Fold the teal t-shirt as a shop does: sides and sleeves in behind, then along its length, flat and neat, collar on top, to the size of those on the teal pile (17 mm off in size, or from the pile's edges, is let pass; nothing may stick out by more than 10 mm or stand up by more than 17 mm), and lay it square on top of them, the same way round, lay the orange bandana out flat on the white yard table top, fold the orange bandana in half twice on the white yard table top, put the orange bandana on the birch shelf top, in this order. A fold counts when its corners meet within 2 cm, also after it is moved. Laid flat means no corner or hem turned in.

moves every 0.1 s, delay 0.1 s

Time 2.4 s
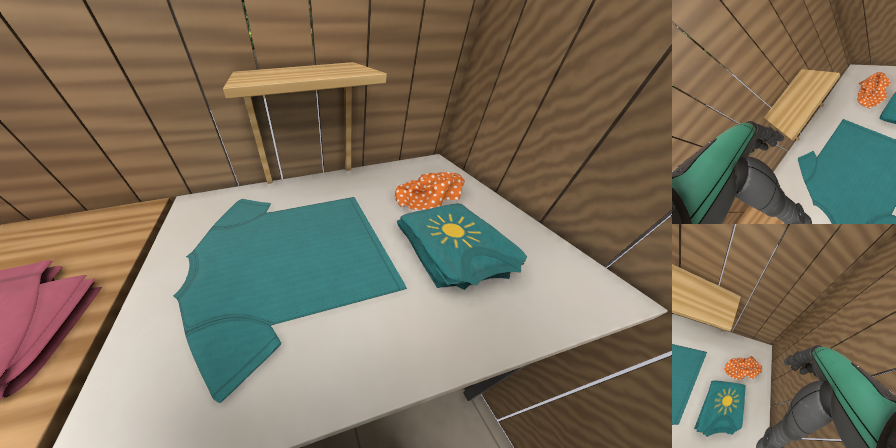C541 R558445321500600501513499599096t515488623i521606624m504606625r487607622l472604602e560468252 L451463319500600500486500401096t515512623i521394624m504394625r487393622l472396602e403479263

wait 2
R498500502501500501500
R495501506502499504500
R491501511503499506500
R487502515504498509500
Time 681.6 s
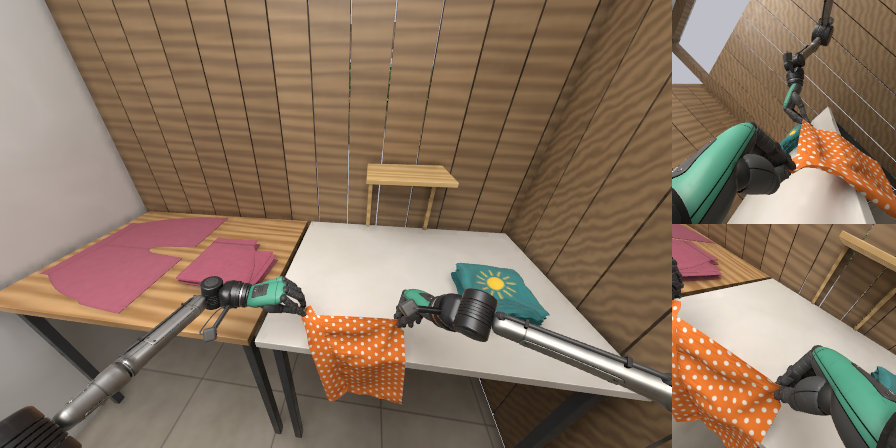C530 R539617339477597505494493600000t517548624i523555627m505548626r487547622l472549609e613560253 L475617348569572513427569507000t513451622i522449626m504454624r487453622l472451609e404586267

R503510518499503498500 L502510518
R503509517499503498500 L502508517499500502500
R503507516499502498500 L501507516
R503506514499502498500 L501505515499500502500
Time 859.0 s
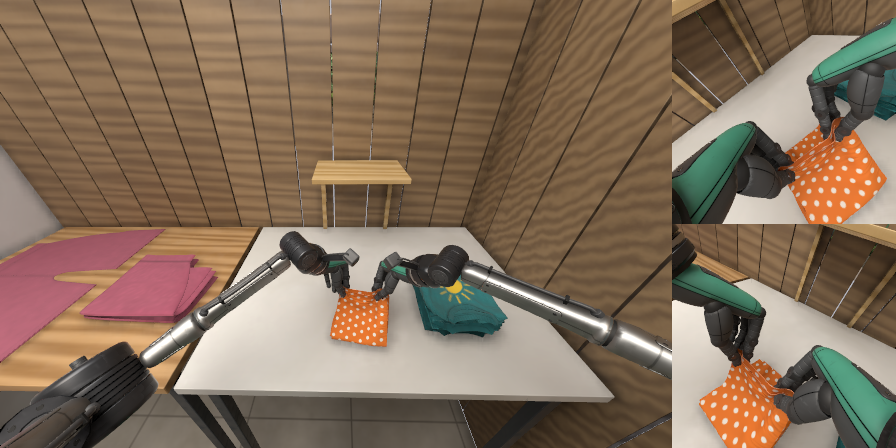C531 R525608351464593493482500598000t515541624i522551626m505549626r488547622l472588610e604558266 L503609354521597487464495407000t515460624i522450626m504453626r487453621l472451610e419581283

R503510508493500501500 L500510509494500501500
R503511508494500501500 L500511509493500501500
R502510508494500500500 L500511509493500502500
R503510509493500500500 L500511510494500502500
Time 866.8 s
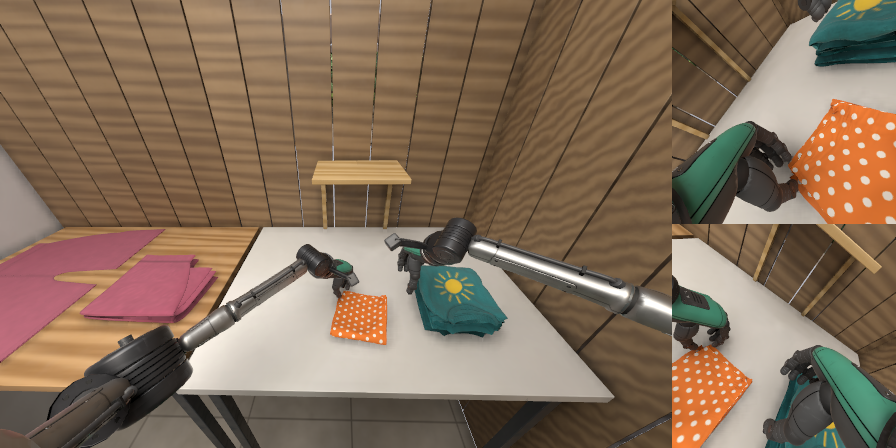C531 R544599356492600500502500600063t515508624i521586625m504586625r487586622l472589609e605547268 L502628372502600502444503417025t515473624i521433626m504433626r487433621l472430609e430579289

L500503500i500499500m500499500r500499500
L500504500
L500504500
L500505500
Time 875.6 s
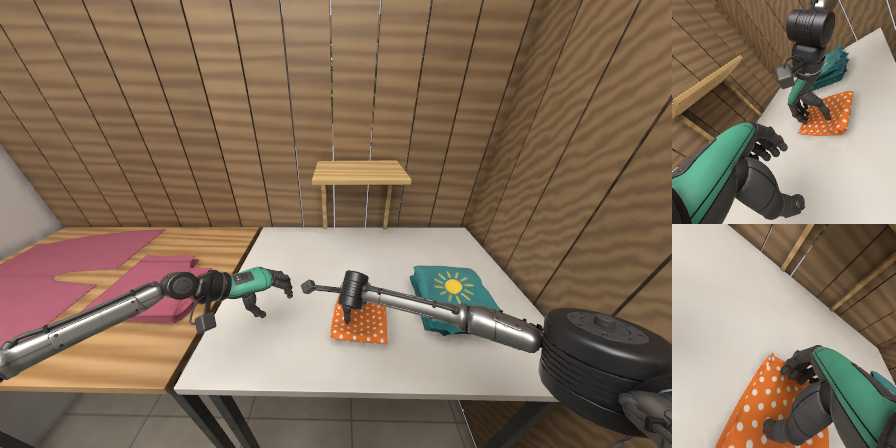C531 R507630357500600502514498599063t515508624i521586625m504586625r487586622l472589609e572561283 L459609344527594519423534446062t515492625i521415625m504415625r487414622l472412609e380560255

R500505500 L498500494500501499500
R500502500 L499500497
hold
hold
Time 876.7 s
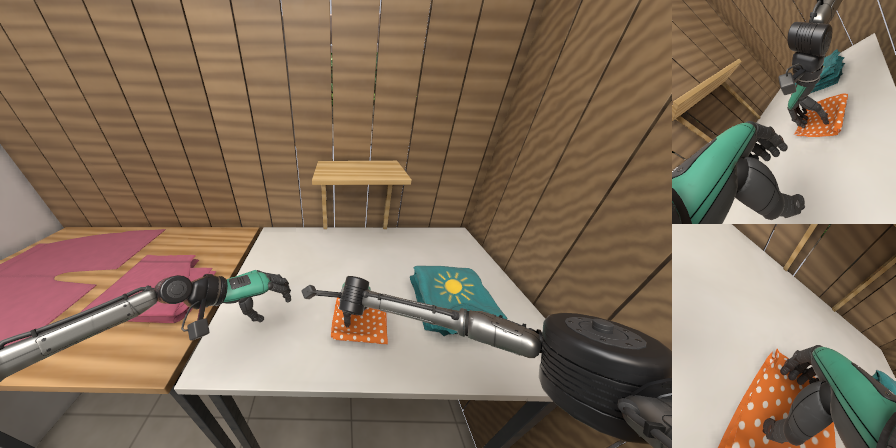C531 R507632356500600503511497599063t516508624i521586625m504586625r487586622l472589609e572563282 L459610342529594519422534447062t515492625i521415625m504415625r487414622l472412609e378558254

R500502490500489500500
R500502488500487500500t499498501
R499502487500486500500
R499502486500486500500
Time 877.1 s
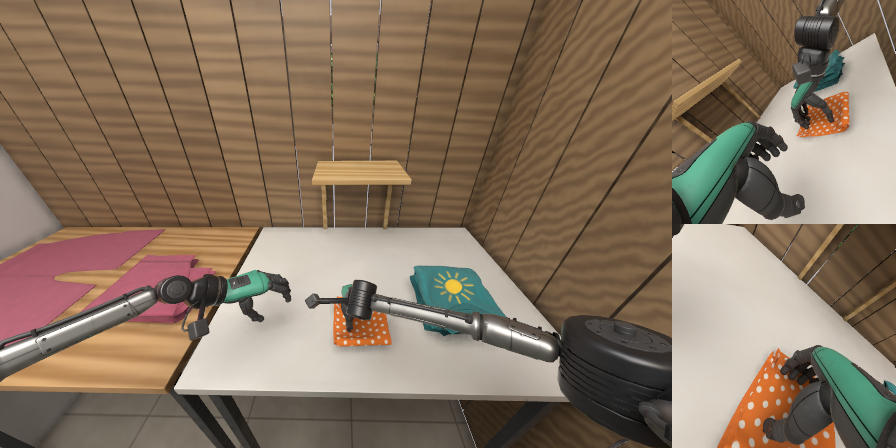C531 R507632352499600502496498600063t516508625i521586625m504586625r487586622l472589609e577562281 L459610342529594519422534447062t515492625i521415625m504415625r487414622l472412609e378558253

R499502486500486500500t498498500e514495497
R499502485500486500500e514494497
R500502486501486500500t500500499i500498500m500499500r500496500l500496500
R500502486501485500500t501505500i500495500m500498500r500494500l500493500
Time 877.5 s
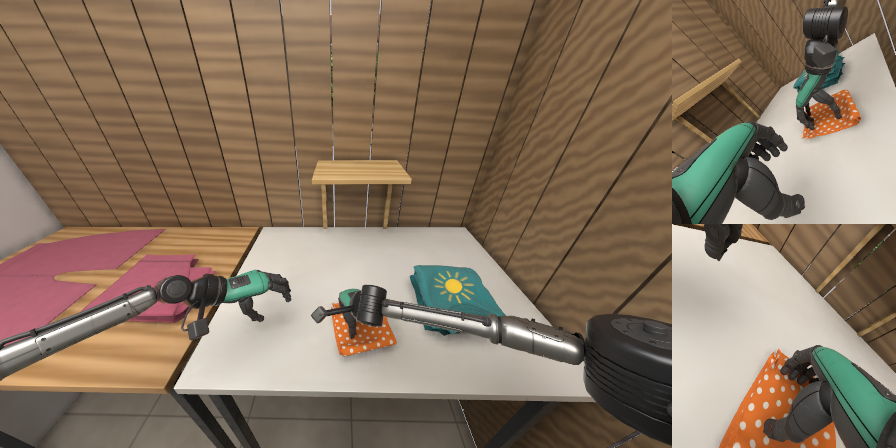C531 R506631347499600502477498597063t514508625i521586625m504586625r487586622l472589609e582560280 L459609341529594519422534447062t515492625i521415625m504415625r487414622l472412609e378557253

R500502486500485500500t501506500i500494500m500497500r500494500l500494500
R500502486500486500500i500495500m500496500r500494500l500495500
R499503487500487500500i500496500m500496500r500494500l500495500
R499502489500489500500i500497500m500496500r500494500l500494500
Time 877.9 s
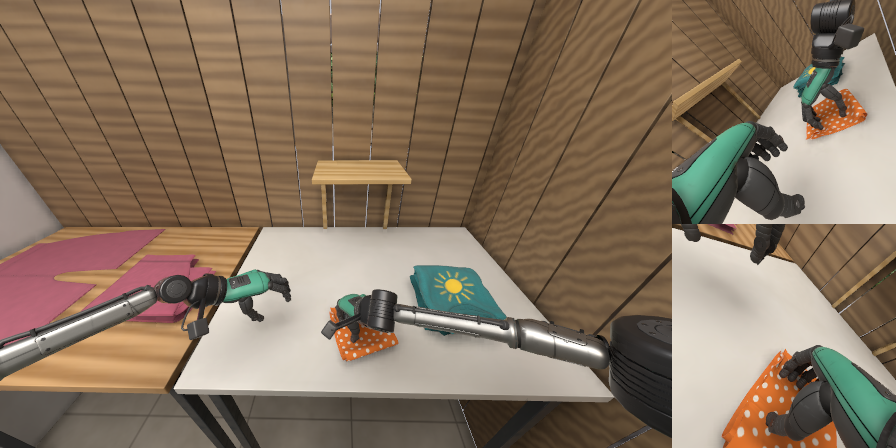C531 R506631342499600503459497591049t515516624i521580625m504582625r487579622l472581610e587558278 L458609342529594519422534447062t515492625i521415625m504415625r487414622l472412609e378557253

R500502491500492500500t500499500i500497500m500496500r500495500l500495500
R500502493500494500500l500496500
Ri500498500m500497500r500497500
Ri500498500r500497500l500498500
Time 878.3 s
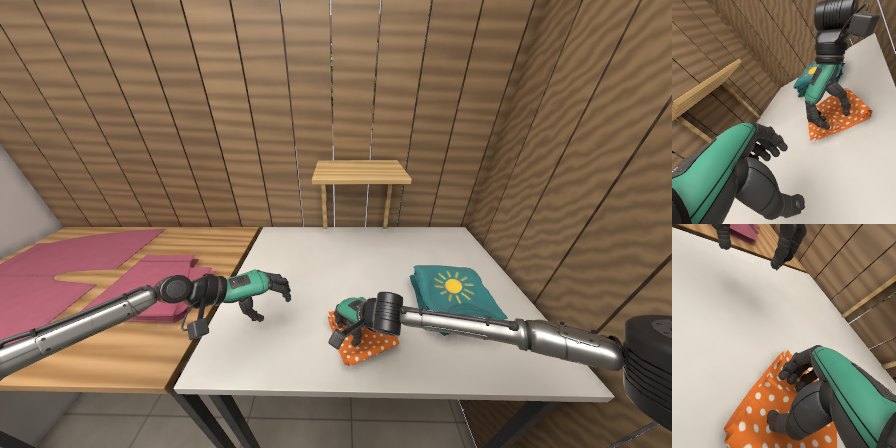C531 R506631339499600503449497586044t515518624i521577625m504578625r487573622l472575609e589557277 L458609342529594519422534447062t515492625i521415625m504415625r487414622l472412609e378557253

Rt501498500m500498500l500498500
Rt501499500i500498500
Rm500498500r500499500l500498500
Ri500516500m500514501r500513500l503505500
Rr501516502l503509500
Ri500516500m500514501r501516501
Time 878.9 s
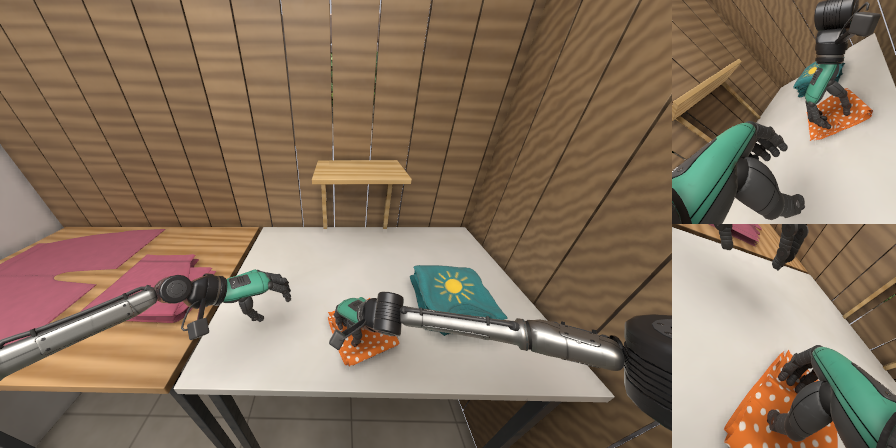C531 R506631339499600502449497586044t515519624i521577626m504578625r487572622l473573610e589557277 L458609342529594519422534447062t515492625i521415625m504415625r487414622l472412609e378557253

Ri500508500m500509500r500514499l501507500
Rr499510498l500506499
Rm500504499l499506499
Rl499506499
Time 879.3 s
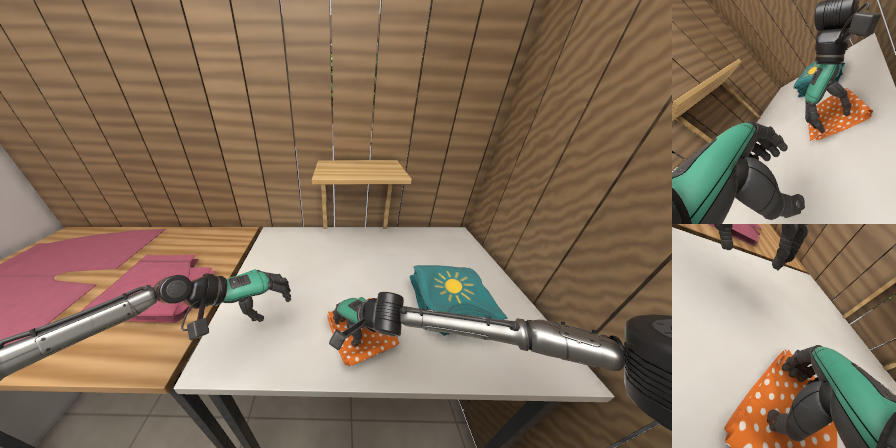C531 R506631339499600502449497586060t515519624i521594626m504593626r488593622l475584609e589557277 L458609342529594519422534447062t515492625i521415625m504415625r487414622l472412609e378557253

Rl499503500
Rl499503500
Rl499504499
Rl499505498
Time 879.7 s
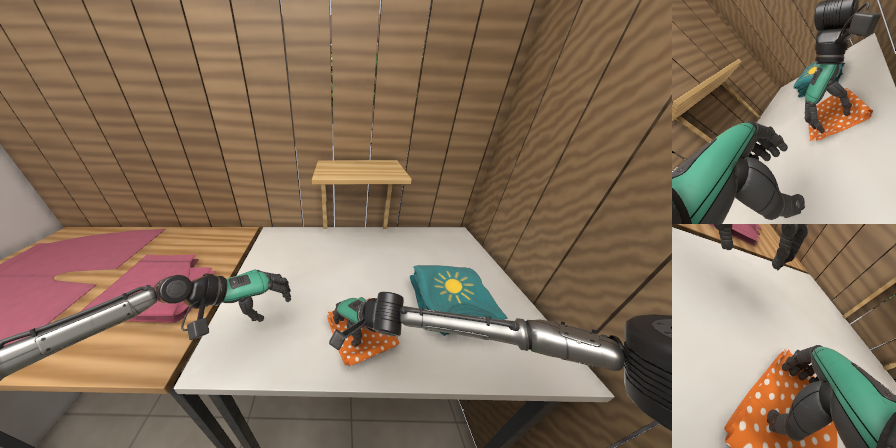C531 R506632339499600502449497586061t515519624i521594626m504595625r487595621l473591609e590557277 L458609342529594519422534447062t515492625i521415625m504415625r487414622l472412609e378557253

Rl499504498
hold
R500502499
R500502499498500499500
R500503499497500499500
R499503499498498499500
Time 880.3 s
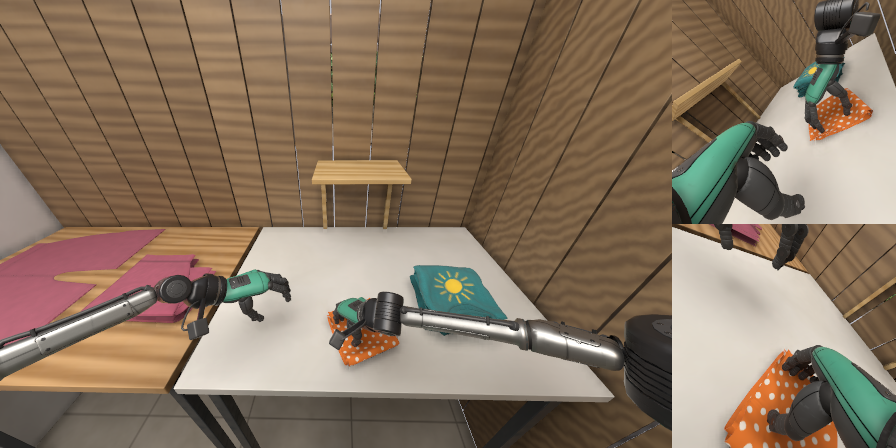C531 R506632339499600502449498586061t515519624i521594626m504595625r487595621l473592608e589557278 L458609342529594519422534447062t515492625i521415625m504415625r487414622l472412609e378557253

R499502497499496499500
R499502494499494499500
R498503492499493500500
R498503491499490500500e503493501
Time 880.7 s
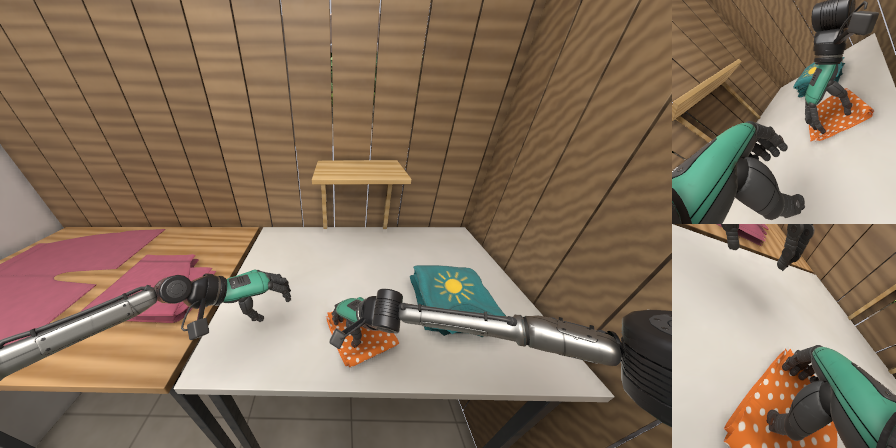C531 R506632338500600500445500584062t515518624i521595626m504595625r487595621l473592608e589556278 L458609342529594519422534447062t515492625i521415625m504415625r487414622l472412609e378557253

R498502489499488500500
R498502487499487500500
R497502486499486500500
R497502486499485500500
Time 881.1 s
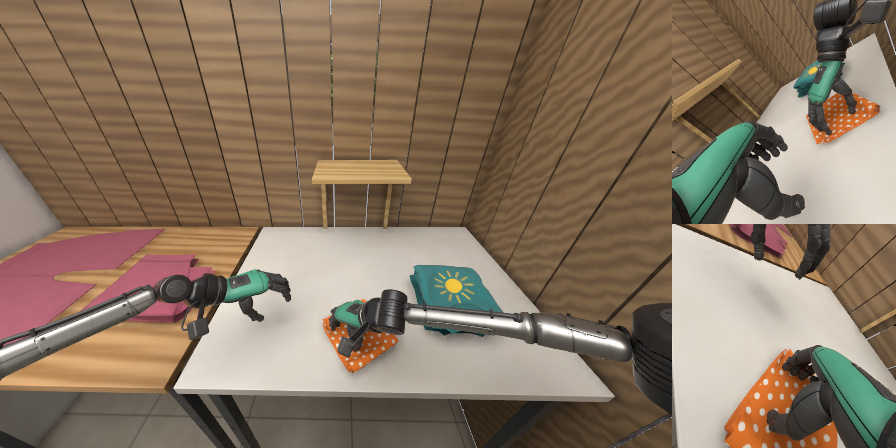C531 R505631334500600500433500575062t515518624i521595626m504595625r487595621l473592608e590553278 L458609341529594519422534447062t515492625i521415625m504415625r487414622l472412609e378557253

R498502487500486499500
R498502487500486499500
R498502486499486500500
R498502486499486500500
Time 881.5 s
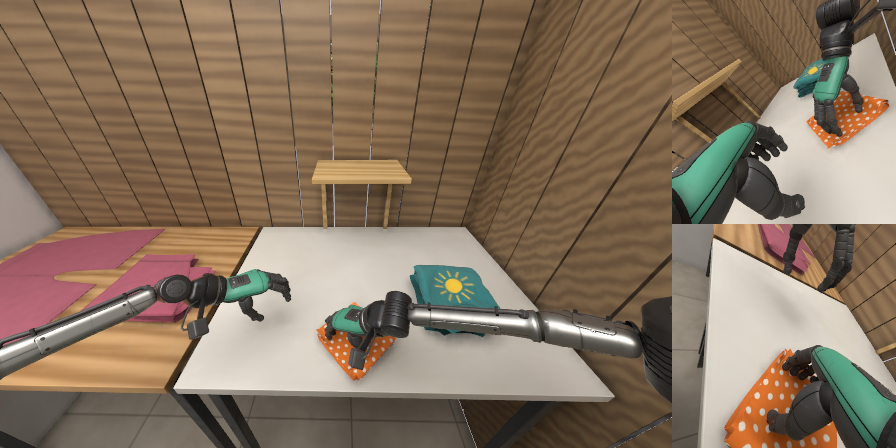C531 R504631329501600501420500560062t515518624i521595626m504595625r487595621l473592608e591550278 L458609341529594519422534447062t515492625i521415625m504415625r487414622l472412609e378557253

R499502486499486500500
R499502487499487500500e499493502
R499502489499489500500
R499502491499492499500
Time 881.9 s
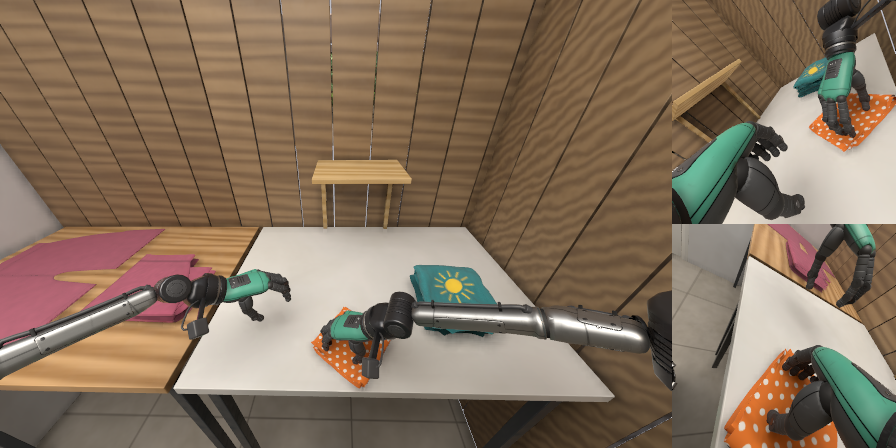C531 R503631325500600500411500545062t515518624i521595626m504595625r487595621l473592608e592548279 L458609342529594519422534447062t515492625i521415625m504415625r487414622l472412609e378557253

R499502493499494499500
hold
R500502498500498500500
R500502498
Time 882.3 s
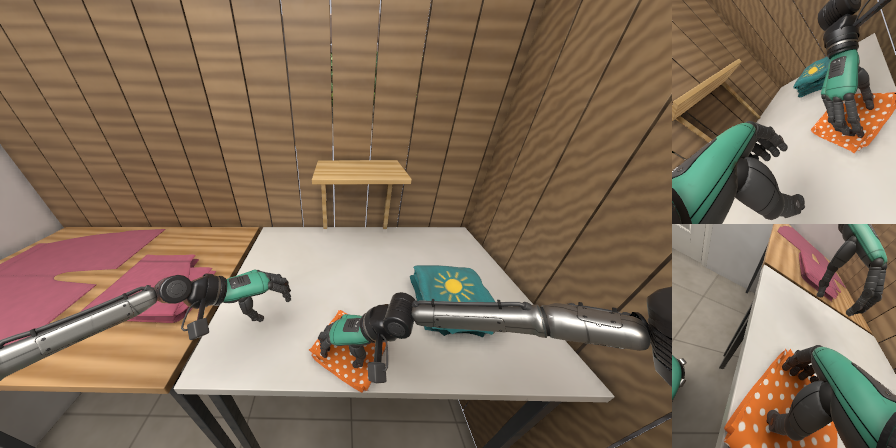C531 R503632322500600500407500537062t515518624i521595626m504595625r487595621l473593608e592547279 L458609342529594519422534447062t515492625i521415625m504415625r487414622l472412609e378557253

hold
hold
R500500499
R500498499499500499500
R499495500
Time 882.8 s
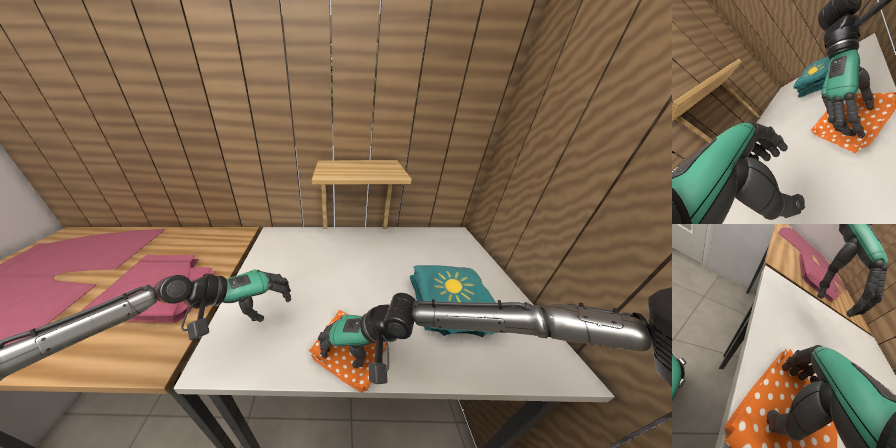C531 R503632322500600501407500536062t515518624i521595626m504595625r487595621l473593608e592547279 L458609342529594519422534447062t515492625i521415625m504415625r487414622l472412609e378557253

R497492502500501500500
R495491503500503500500
R492492503500505499500
R489493503500506499500
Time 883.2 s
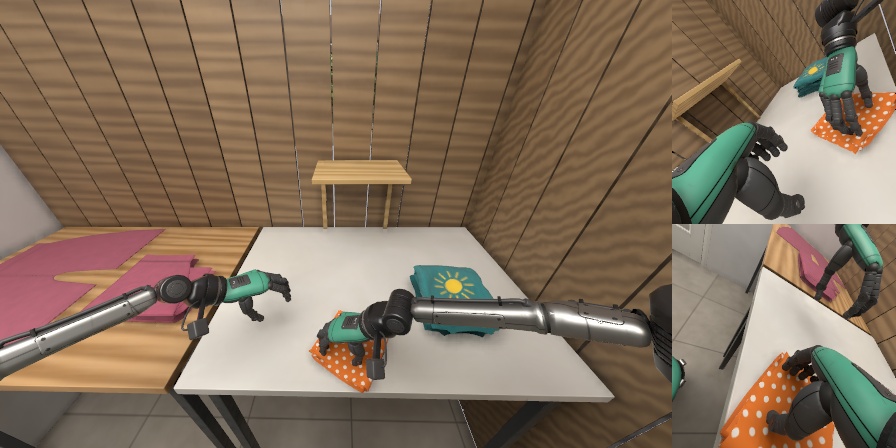C531 R502629323501600500407501538062t515518624i521595626m504595625r487595621l473593608e592546279 L458609342529594519422534447062t515492625i521415625m504415625r487414622l472412609e378557253

R487495504500507499500
R487498504499506500500e489498506
R489501503499506500500
R490502503500505499500
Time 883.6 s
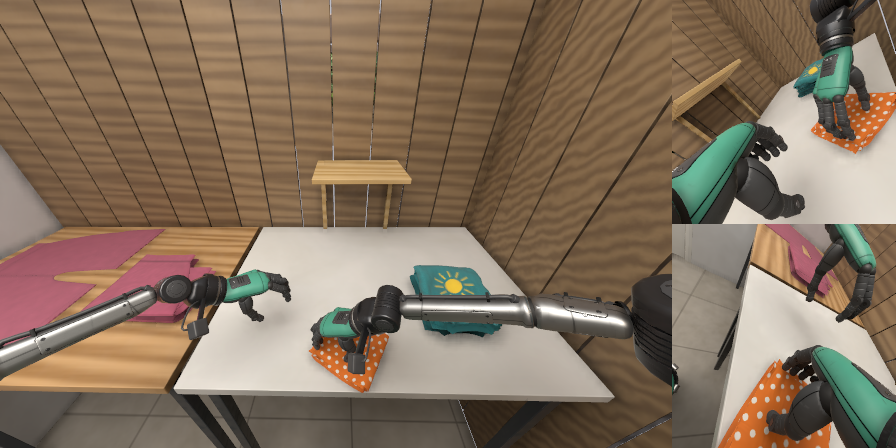C531 R497627324502600499411502546062t515518624i521595626m504595625r487595621l473593608e588546281 L458609342529594519422534447062t515492625i521415625m504415625r487414622l472412609e378557253

R490504502500504499500
R492504502500503500500
R495504502500503500500
hold
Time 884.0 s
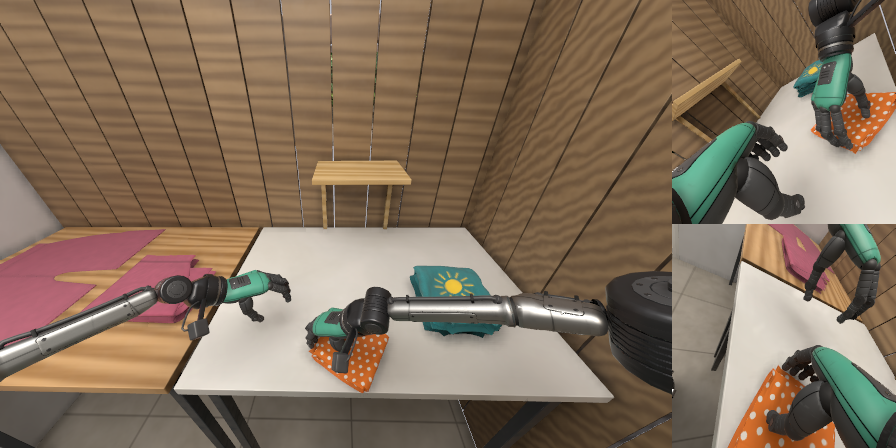C531 R493629325502600498414503551062t515518624i521595626m504595625r487595621l473593608e584547283 L459610342529594519422534447062t515492625i521415625m504415625r487414622l472412609e378557253

R499500500
hold
hold
R501500499
R501501499
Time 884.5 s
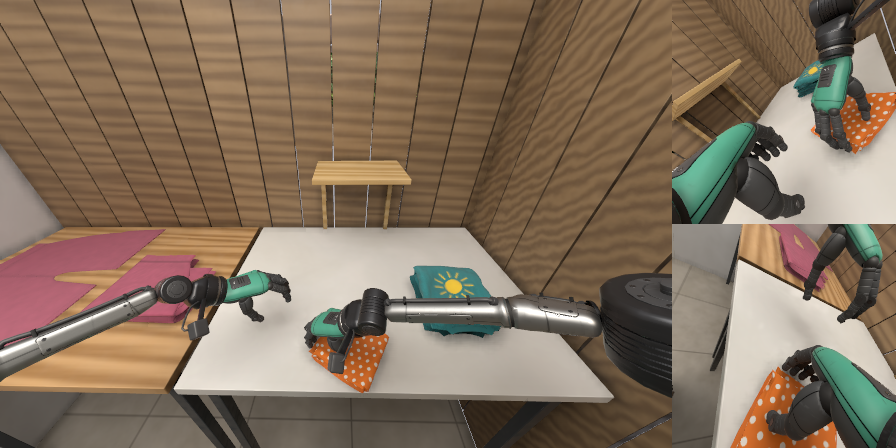C531 R493629326502600499415503553062t515518624i521595626m504595625r487595621l472594607e583548283 L458610342529594519422534447062t515492625i521415625m504415625r487414622l472412609e378558253

R501502499
R501502499l500502499
R501502499
R501503499
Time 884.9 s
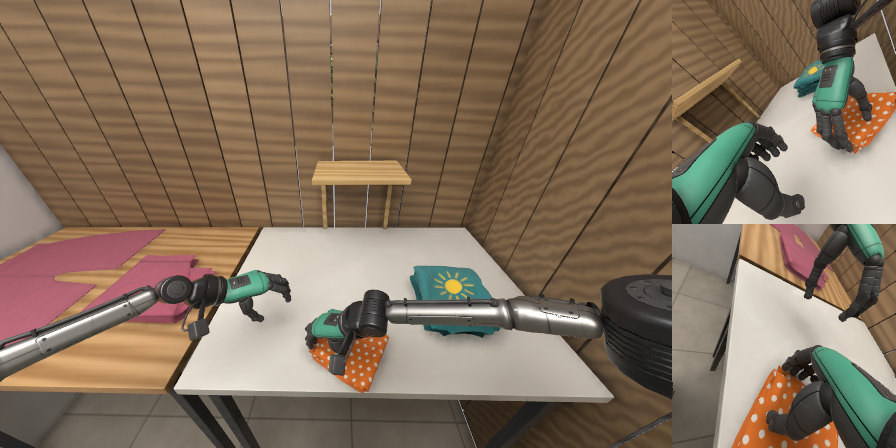C531 R493630325503600499415503553062t515518624i521595626m504595625r487595621l473594607e584548283 L458610342529594519422534447062t515492625i521415625m504415625r487414622l472412609e378557253

R501503499
R501503500
R500503500
R500503500
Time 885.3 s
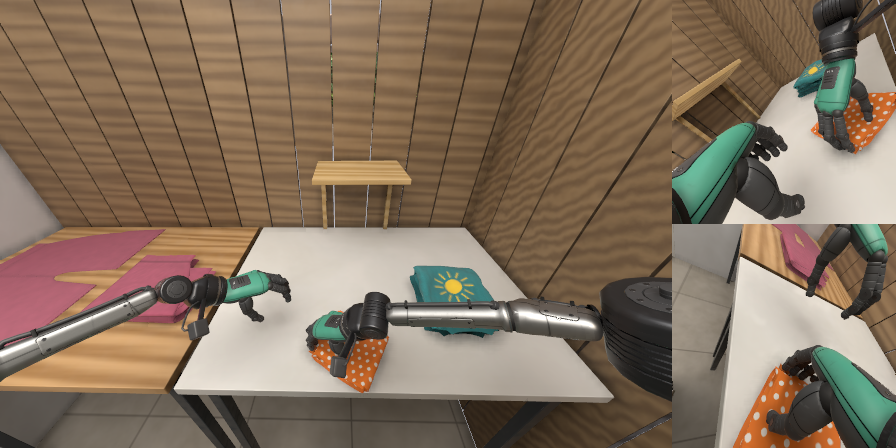C531 R494632325503600499415503553062t515518624i521595626m504595625r487595621l473593608e584549283 L458610342529594519422534447062t515492625i521415625m504415625r487414622l472412609e378557253

R500502500
R500503500
hold
hold
hold
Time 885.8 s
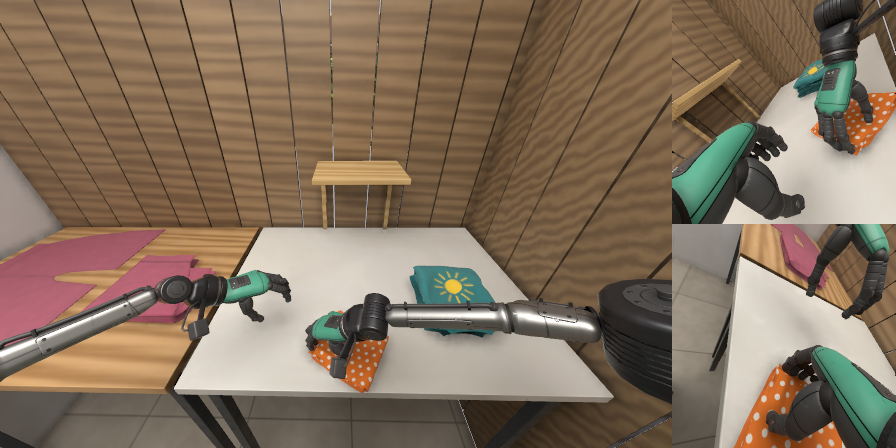C531 R493632325502600499415502553062t515517624i521594626m504594625r487595621l473594607e583549283 L458610342529594519422534447062t515492625i521415625m504415625r487414622l472412609e378558254

Ri500493500m500492501r500491500l499498501
hold
Ri500493500l499498501
Rl500498501
Ri500498500
hold
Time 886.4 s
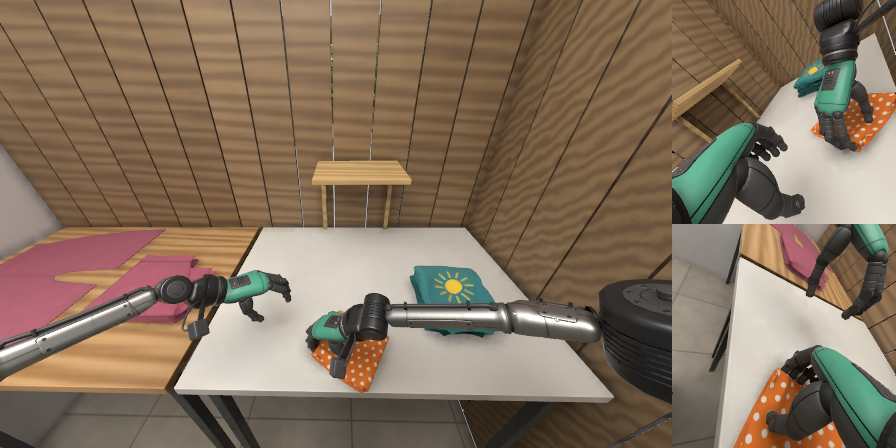C531 R493632325502600499415502552055t515517624i521586626m504588625r487586621l472590609e584549283 L459610342529594519422534447062t515492625i521415625m504415625r487414622l472412609e378558254

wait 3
R502502499
hold
R502501499
R501500500
R501499500
R500498500
R500497500
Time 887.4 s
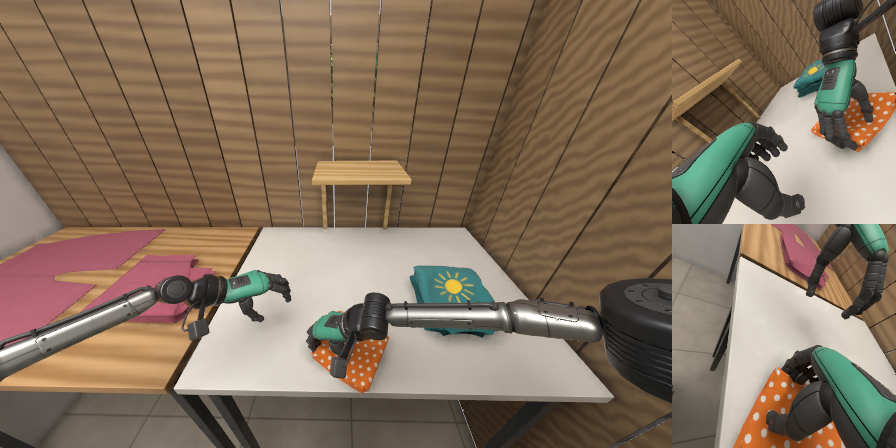C531 R493632325502600499415503552054t515517624i521586626m504586626r487586621l472590609e584549283 L458610342529594519422534447062t515492625i521415625m504415625r487414622l472412609e378557253

R499496500
R499495501
R498495501
R498494501
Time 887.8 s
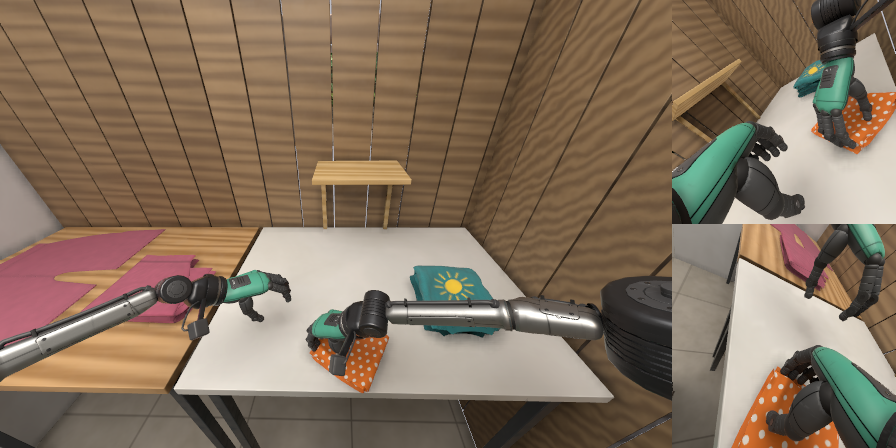C531 R493630325502600499415503553054t515517624i521586626m504586626r487586621l472590609e584548283 L458610342529594519422534447062t515492625i521415625m504415625r487414622l472412609e378557253

R498494501
R499492501
R499492502
R502491502
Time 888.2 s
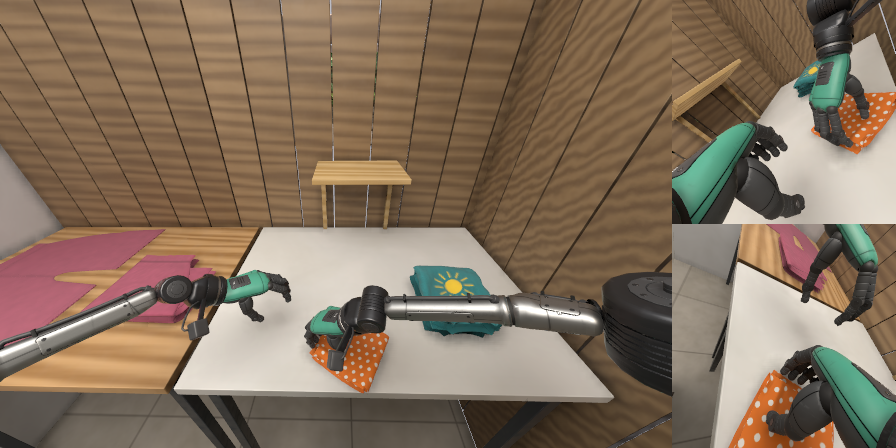C531 R492627326503600499415503552054t515517624i521586626m504586626r487586621l472590609e583547283 L458610342529594519422534447062t515492625i521415625m504415625r487414622l472412609e378557253

R504491503
R506494502501500501500
R507497501
R509500500e507496498
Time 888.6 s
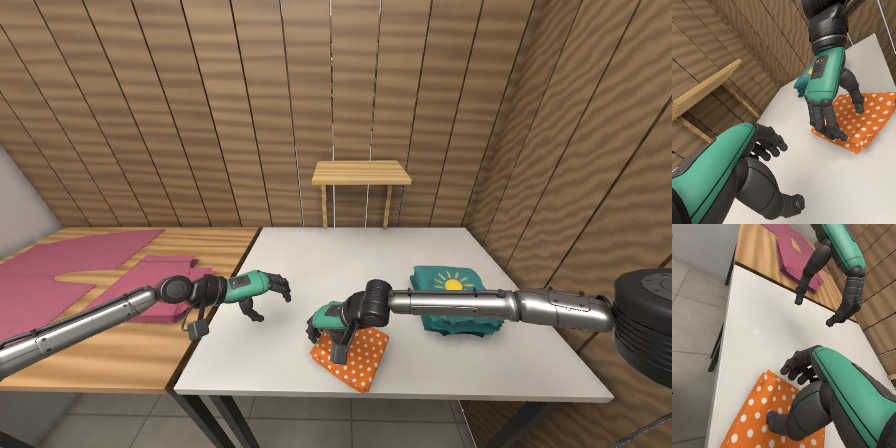C531 R494625327502600499415502552054t515517624i521586626m504586626r487586621l472590609e585545283 L458610342529594519422534447062t515492625i521415625m504415625r487414622l472412609e378557253

R511500500
R513502500500501500500
R514502501
R513503500
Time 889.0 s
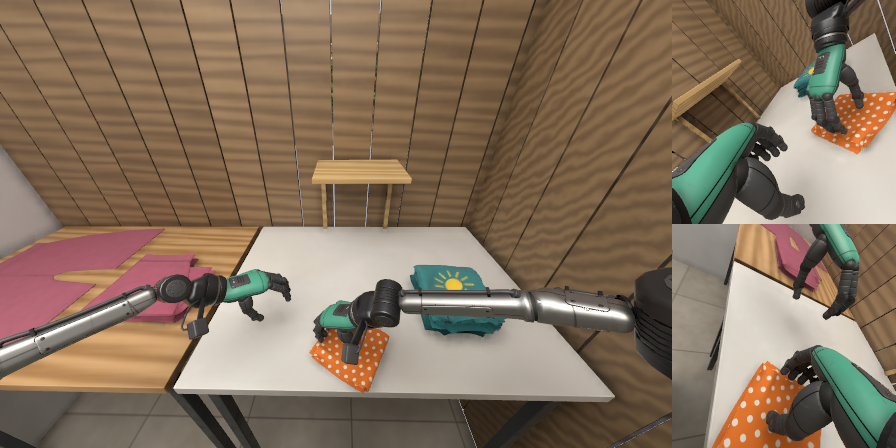C531 R499624327502600500415502553054t515517624i521586626m504586626r487586621l472590609e588544281 L459609341529594519422534447062t515492625i521415625m504415625r487414622l472412609e378557253

R512502499500500501500
R509502499
R507502500
R504502500
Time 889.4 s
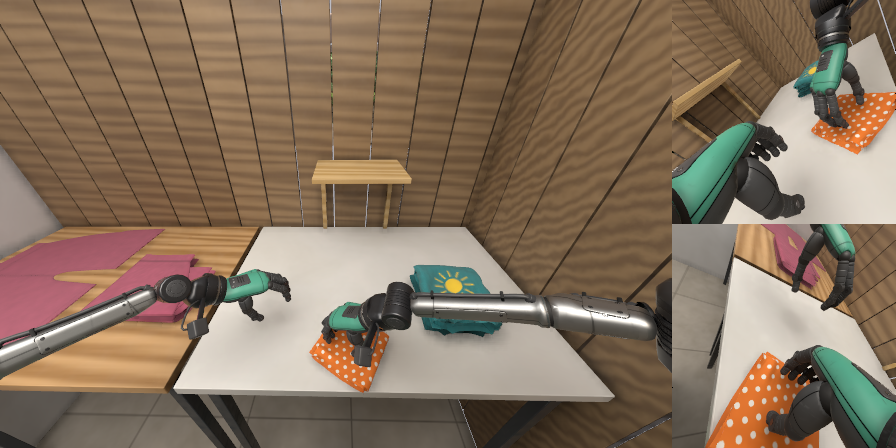C531 R503626327501600500415501553054t515517624i521586626m504586626r487586621l472590609e592544279 L458609341529594519422534447062t515492625i521415625m504415625r487414622l472412609e378557253

hold
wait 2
R500499501
R502499503 B498500502
R504499505500501500500 B495500504
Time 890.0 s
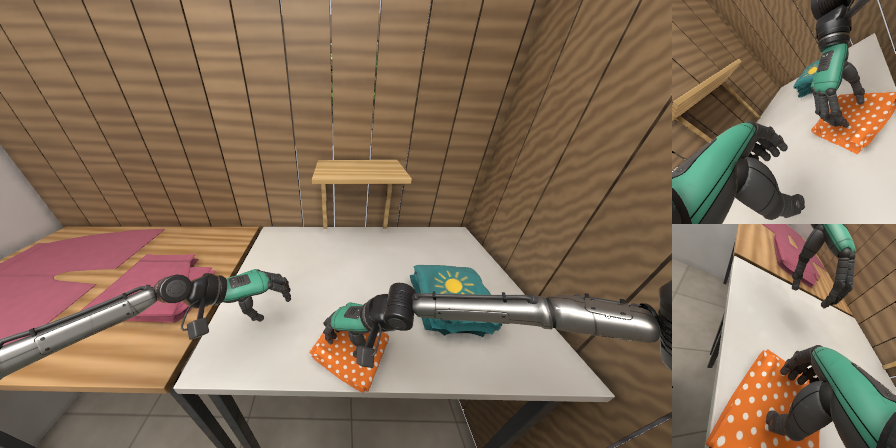C531 R504626327501600500415501553054t515517624i521586626m504586626r487586621l472590609e592544279 L458609341529594519422534447062t515492625i521415625m504415625r487414622l472412609e378557253

R505499506 B492499506
R507499507500502500500 B490499508
R509499510500502500500 B489499510
R511500513500503500500 B487499512
